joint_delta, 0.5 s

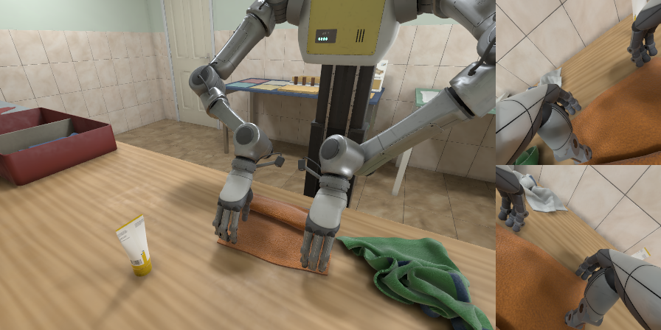R joints 39 32 -78 89 7 -59 83, 616 -88 30, 1 0 -100, 100 9 1, 71, tips 11 7 134, 25 94 135, 6 94 135, -12 95 131. L joints 66 33 -119 95 13 -59 129, 598 106 30, 1 0 -100, -100 -9 -1, 71, tips 11 -7 134, 25 -95 136, 6 -95 135, -11 -95 131. Torso joints 874. Base. Camera 1045 192 473, -77 -45 -45, -50 86 -1

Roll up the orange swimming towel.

R493493499484491511502501t500500500i500500500m500500500r500500500 L486493501488490499503501t500500500i500500500m500500500r500500500
